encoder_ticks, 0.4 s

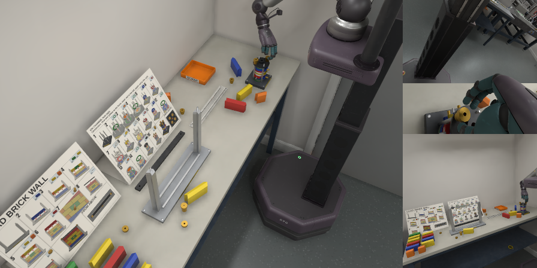R joints 58 88 50 87 129 -73 45, 386 -126 163, 0 0 -100, -81 59 0, 30, tips 15 24 124, 24 69 125, 7 69 125, -10 40 66, -21 39 59. Torso joints 986. Base. Camera -59 1315 1258, 33 -56 -76, -86 -51 0
2713,3046,2617,3039,3518,1220,2561,30,15,24,124,24,69,125,7,69,125,-10,40,66,-21,39,59,986,0,0,2048

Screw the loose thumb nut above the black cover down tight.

2714,3040,2617,3044,3523,1219,2561,30,15,24,124,24,69,125,7,69,125,-10,40,66,-21,39,58,985,0,0,2048
